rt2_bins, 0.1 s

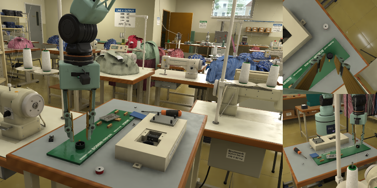R 817 -76 65, 0 0 -100, 74 67 1, 42. Base. Camera 377 505 417, 35 -90 -28, -93 -38 5

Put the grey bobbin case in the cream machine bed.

0 129 128 126 128 128 128 194 128 128 128
